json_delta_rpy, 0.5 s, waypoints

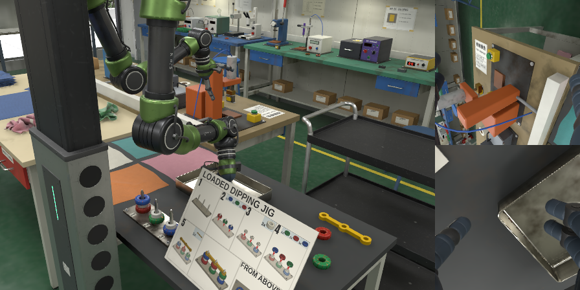R 319 -188 101, 6 9 -99, 51 85 11, 76, tips 0 -47 145, 12 46 146, -12 46 146. L 656 201 358, 74 0 -67, -67 -1 -74, 126, tips 0 75 145, 12 -74 147, -12 -74 147. Base. Camera -507 -1023 814, 63 67 -41, 73 -68 2

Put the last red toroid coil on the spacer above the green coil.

{"right": {"position": {"x": 115.8, "y": -173.1, "z": 11.9}, "rotation": {"roll": -4.0, "pitch": 3.1, "yaw": 29.0}, "thumb": {"thumb_x": 0.0, "thumb_y": -0.3, "thumb_z": 0.0}, "index": {"index_x": 0.0, "index_y": -0.3, "index_z": -0.1}, "middle": {"middle_x": 0.0, "middle_y": 0.3, "middle_z": 0.0}}, "left": {"position": {"x": 0.0, "y": -0.1, "z": 0.0}, "rotation": {"roll": 0.0, "pitch": -0.1, "yaw": 0.0}}, "base": {"forward": 0.1, "left": 0.0, "turn_left": 0.0}}
